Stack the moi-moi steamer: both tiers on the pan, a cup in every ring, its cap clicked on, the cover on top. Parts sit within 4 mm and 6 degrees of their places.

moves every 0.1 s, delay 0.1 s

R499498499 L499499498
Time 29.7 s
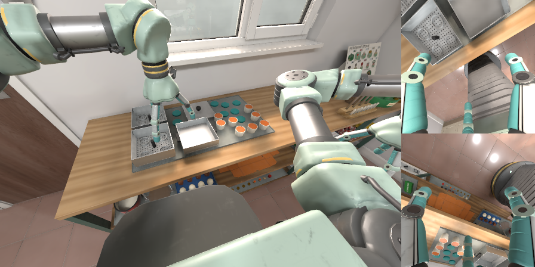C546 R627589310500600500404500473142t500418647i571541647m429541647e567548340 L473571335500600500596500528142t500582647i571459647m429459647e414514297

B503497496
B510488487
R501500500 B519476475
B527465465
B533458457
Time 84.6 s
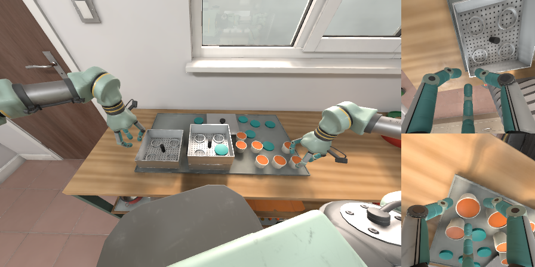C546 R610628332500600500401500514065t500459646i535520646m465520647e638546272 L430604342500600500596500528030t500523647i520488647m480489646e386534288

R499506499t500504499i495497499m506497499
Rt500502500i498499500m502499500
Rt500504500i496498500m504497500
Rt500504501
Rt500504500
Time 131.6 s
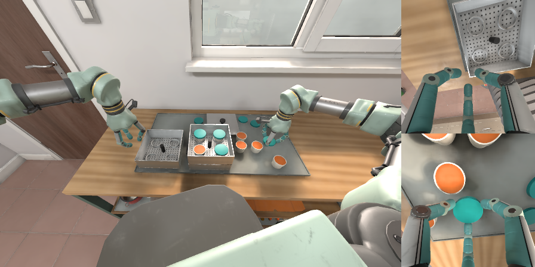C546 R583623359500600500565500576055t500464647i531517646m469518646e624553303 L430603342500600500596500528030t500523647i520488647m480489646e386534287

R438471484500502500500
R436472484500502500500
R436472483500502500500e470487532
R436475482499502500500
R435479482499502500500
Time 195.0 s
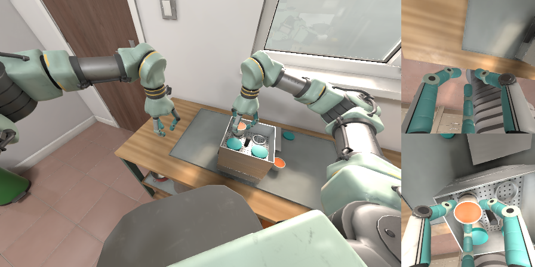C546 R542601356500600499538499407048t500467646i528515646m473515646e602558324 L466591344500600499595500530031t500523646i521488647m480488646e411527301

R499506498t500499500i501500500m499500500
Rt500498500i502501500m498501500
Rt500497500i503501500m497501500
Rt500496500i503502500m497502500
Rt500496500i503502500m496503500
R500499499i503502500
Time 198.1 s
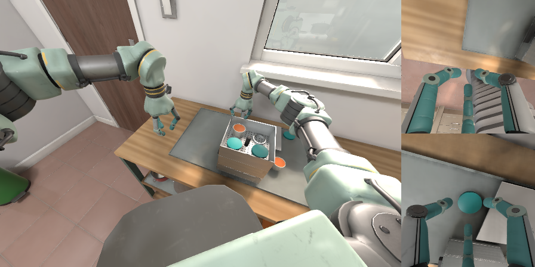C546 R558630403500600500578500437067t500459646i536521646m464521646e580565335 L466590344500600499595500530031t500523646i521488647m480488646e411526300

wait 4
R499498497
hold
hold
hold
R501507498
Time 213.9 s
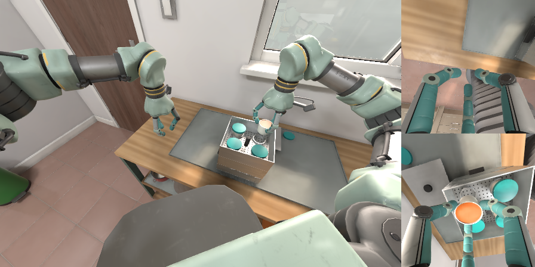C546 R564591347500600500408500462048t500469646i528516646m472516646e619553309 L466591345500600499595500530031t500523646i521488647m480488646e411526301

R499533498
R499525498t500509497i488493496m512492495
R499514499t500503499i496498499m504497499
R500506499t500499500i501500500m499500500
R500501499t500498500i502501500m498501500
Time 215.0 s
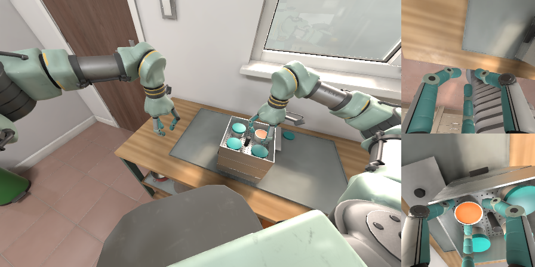C546 R564602347500600500408500462061t500462646i533519646m467519647e620558308 L466591345500600499595500530031t500523646i521488647m480488646e411526301

R499474499
R502459500500501500500t500497500i503502500m498501500
R506449502500503499500
R516454507500506499500m498501500
R528468514500508500500
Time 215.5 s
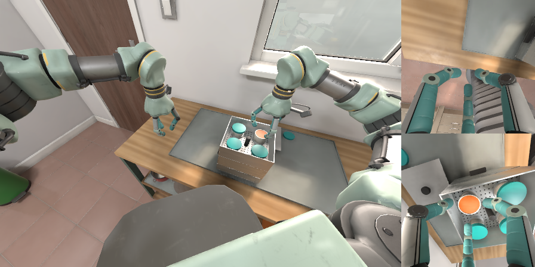C546 R566589348500600500407500464065t500459646i535520646m465520647e620551309 L466591345500600499595500530031t500523646i521488647m480488646e411526301

R540489520500510500500
R548507524500512500500
R552519526500513500500
R553525527500513499500
R551530526501513499500
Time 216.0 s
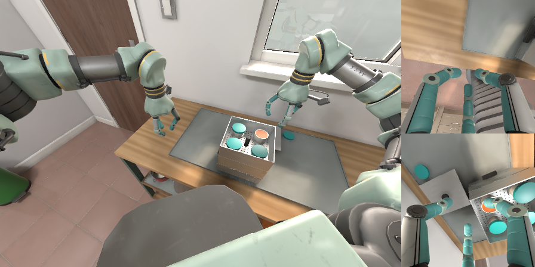C546 R584588358500600499402499479067t500459646i536521646m464520646e624551303 L466591345500600499595500530031t500523646i521488647m480488646e411526301

R548536525501513499500
R546541523501514499500
R544543522501514499500
R543544522501513500500
R543543522501513500500
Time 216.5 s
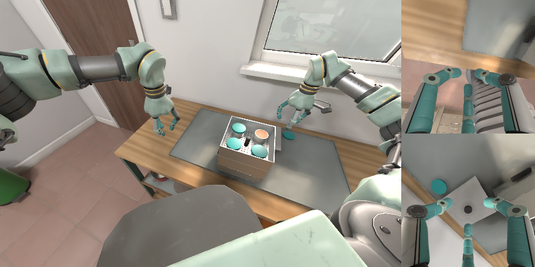C546 R605605368500600499400500499067t500459646i536521646m464520646e625556302 L465591345500600499595500530031t500523646i521488647m480488646e410526301

R543543522501513500500
R543543522501513499500
R537540519501512499500
R528536514501509499500
R517527508501506499500
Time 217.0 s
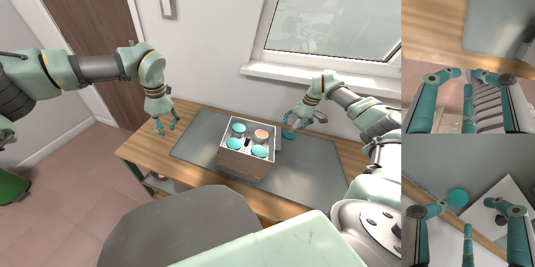C546 R623624378500600499402500517067t500459646i536521646m464520646e619563308 L465591345500600499595500530031t500523646i521488647m480488646e410526301

R508516504
hold
hold
hold
hold
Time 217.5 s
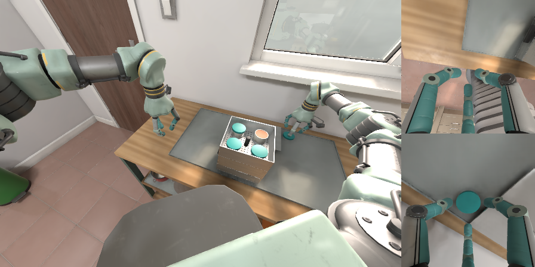C546 R626630380500600500402500521067t500459646i536521646m464520646e618565309 L465591345500600499595500530031t500523646i521488647m480488646e410526301

hold
hold
R499498498
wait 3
R499507497
R499516497
R499520497500500501500
R499518498t500503500i497498500m504498500
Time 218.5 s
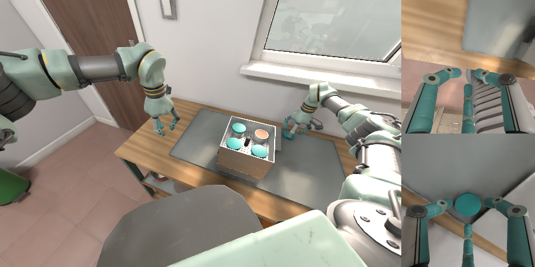C546 R626635379500600500402500521067t500459646i536521646m464520646e617567309 L465591345500600499595500530031t500523646i521488647m480488646e410526301

R500512498t500504500
R499507498t500504500i496498500m504498500
Rt500504500i496498500m504498500
Rt500504500m504498500
Rt500504500i497498500m504498500
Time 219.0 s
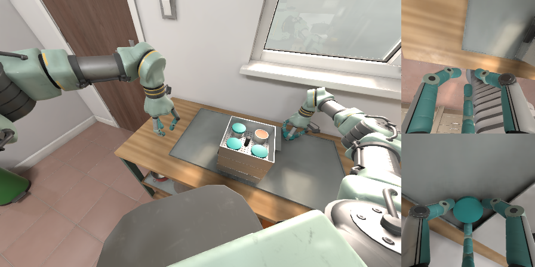C546 R626638379500600500402500521057t500464646i532519646m469518647e617569309 L465591345500600499595500530031t500523646i521488647m480488646e410526301

Rt500501500i498499500m503499499
Rt500503499i495497499m506497498
hold
R499492498
R497479497500499500500
R490465494500497500500m504497499
R478456487500493500500
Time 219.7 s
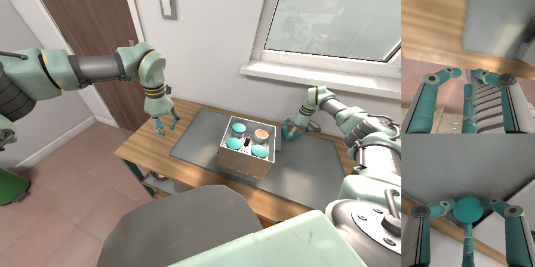C546 R625633379500600500402500520056t500464646i531518646m470518646e618566308 L465591344500600499595500530031t500523646i521488647m480488646e410526300

R467452481500489500500
R461451478500487500500
R458450477500487500500
R458450477500487500500
R457450476500487500500
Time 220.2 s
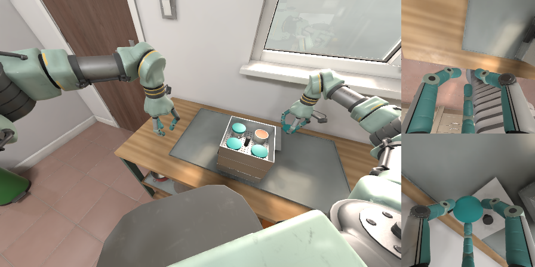C546 R609613371500600500400500503056t500464646i531518646m470517646e625558301 L465591345500600499595500530031t500523646i521488647m480488646e410526301

R458450476500486500500
R457452476499487501500
R458455477499487501500
R454463476499487501500
R449476473499487500500
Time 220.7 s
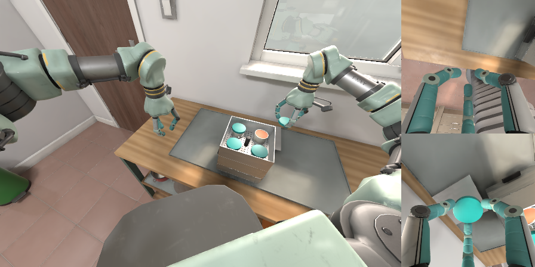C546 R591594361500600500401500483056t500464646i531518646m470517646e625553302 L465591345500600499595500530031t500523646i521488647m480488646e410526301

R444487470499487500500
R442493468500487500500
R447495470500488500500
R454497474500490501500
R468498482499493501500
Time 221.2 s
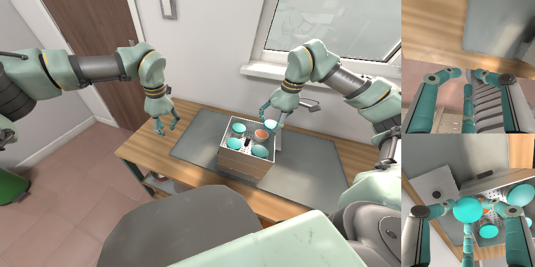C546 R569590349500600501406501466056t500464646i531518646m470517646e621553307 L466591345500600499595500530031t500523646i521488647m480488646e411526301

R482500489
R493501495
hold
hold
hold
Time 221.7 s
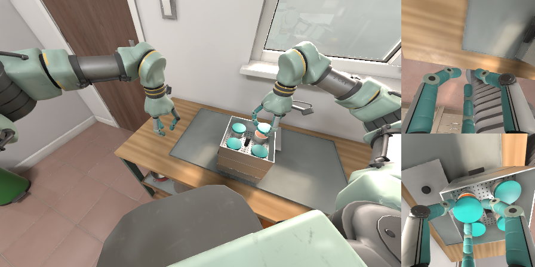C546 R564591347500600499407499462056t500464646i531518646m470517646e619553309 L466591345500600499595500530031t500523646i521488647m480488646e411526301

R499508499
R499516499501500500500
R499521499
R499518498
R499513498
R499508498i497497499m503498499
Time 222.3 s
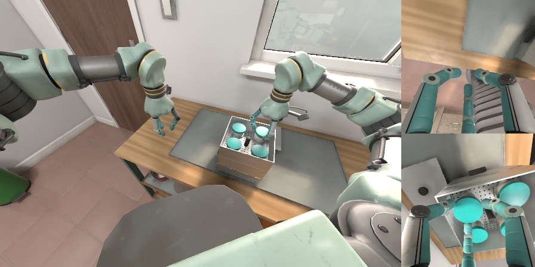C546 R564598347500600500407500463056t500464646i531518646m470517646e620557308 L466591345500600499595500530031t500523646i521488647m480488646e411526301

R499504499501500499500t500501500i499499500m501499500
Rt500499500i501501500m499500500
R500500499t500498500i502502500m498501500
Rt500497500i503502500m497502500
hold
